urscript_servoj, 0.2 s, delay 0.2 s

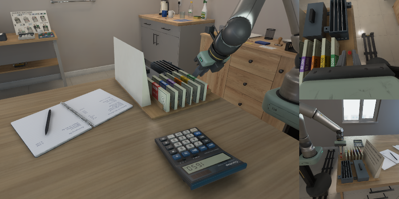R joints -116 -26 -112 124 -69 72 131, 437 -179 68, 2 -61 -79, -100 -3 0, 19. Torso joints 463. Base. Camera 913 376 350, -37 -79 -49, -90 44 -1
servoj([-2.0305, -0.4607, -1.9481, 2.1589, -1.2042, 1.2491, 2.2848])
rq_move(211)
set_torso([0.463])
set_base([0.000, 0.000, 0.0000])

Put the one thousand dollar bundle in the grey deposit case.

servoj([-1.8858, -0.4941, -1.8190, 2.0008, -0.9737, 1.2337, 2.0383])
set_base([0.000, 0.000, -0.0001])
